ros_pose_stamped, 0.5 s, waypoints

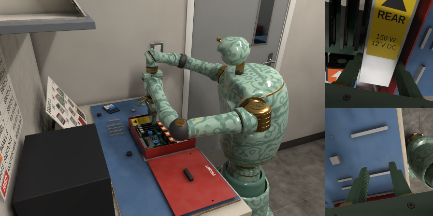R 532 -232 128, -1 -1 -100, -94 -35 1, 35. L 534 -25 62, 6 -20 -98, 34 -92 21, 54. Base. Camera 503 1087 703, -2 -89 -46, -100 2 1
right_pose: {position: {x: 0.5323, y: -0.2321, z: 0.1282}, orientation: {x: 0.821, y: -0.571, z: -0.002, w: 0.004}}
right_gripper: {position: 0.0347}
left_pose: {position: {x: 0.5344, y: -0.0249, z: 0.0624}, orientation: {x: 0.979, y: 0.173, z: 0.013, w: 0.104}}
left_gripper: {position: 0.0535}
base: {forward: 0.0000, left: 0.0000, turn_left: 0.000}

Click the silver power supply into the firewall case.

right_pose: {position: {x: 0.5322, y: -0.2322, z: 0.1282}, orientation: {x: 0.821, y: -0.571, z: -0.002, w: 0.005}}
left_pose: {position: {x: 0.5340, y: -0.0248, z: 0.0626}, orientation: {x: 0.981, y: 0.174, z: 0.006, w: 0.084}}
left_gripper: {position: 0.0685}
base: {forward: 0.0000, left: 0.0000, turn_left: 0.001}
